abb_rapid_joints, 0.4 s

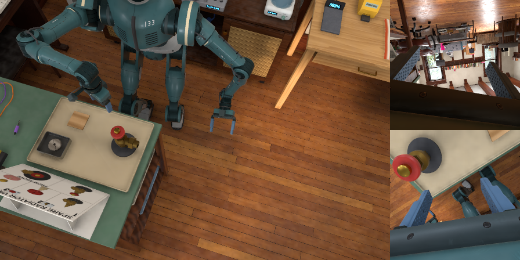R joints 105 24 -85 92 -77 101 98, 454 -72 1040, 1 -1 -100, -48 -88 0, 80. L joints 24 58 -121 74 -70 -76 147, 280 442 575, 94 1 -35, 11 94 33, 109. Torso joints 337. Base. Camera 980 361 2121, -40 -4 -91, -16 99 3
T_ROB_R: MoveAbsJ [105.1,24.3,-85.3,91.9,-76.5,100.5,98.0], vmax, fine, tool0;
T_ROB_R: g_MoveTo 79.8;
T_ROB_L: MoveAbsJ [23.9,58.1,-121.0,74.2,-70.3,-76.4,147.2], vmax, fine, tool0;
T_ROB_L: g_MoveTo 108.6;
Set_torso [336.6];
Set_base [0.0,0.0,0.0];

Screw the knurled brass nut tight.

T_ROB_R: MoveAbsJ [105.7,29.0,-84.2,98.1,-74.5,101.4,100.0], vmax, fine, tool0;
T_ROB_L: MoveAbsJ [24.0,58.2,-121.0,74.4,-70.3,-76.4,147.1], vmax, fine, tool0;
